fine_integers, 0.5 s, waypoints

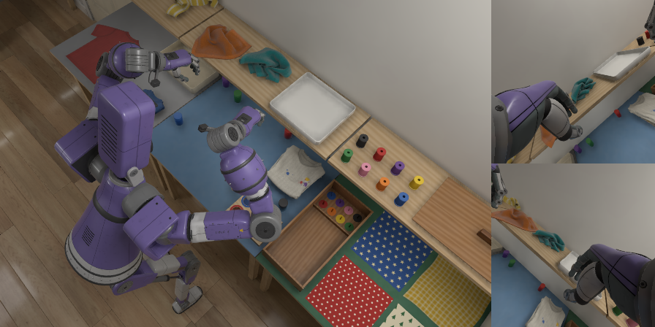R 468 -147 1282, 30 8 -95, 92 22 31, 27, tips 15 26 124, 21 67 125, 4 68 126, -13 68 121. L 467 142 1282, 30 -5 -95, -94 17 -31, 27, tips 15 -26 125, 21 -68 126, 4 -68 125, -13 -68 121. Base. Camera -37 -642 2353, 33 33 -88, 72 -69 1
46760,-14721,128152,18104,23021,3649,2656,1486,2605,12424,2103,6737,12520,438,6786,12560,-1263,6811,12136,46665,14243,128231,-18654,22442,-3518,2673,1488,-2605,12451,2051,-6766,12569,403,-6788,12494,-1257,-6805,12147,0,0,0

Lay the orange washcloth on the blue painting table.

46820,-14716,128138,18106,23022,3641,2711,1511,2566,12447,2104,6798,12532,441,6782,12563,-1262,6735,12187,46726,14251,128214,-18657,22446,-3519,2701,1480,-2608,12454,2062,-6793,12516,407,-6845,12496,-1254,-6722,12155,185,7947,55
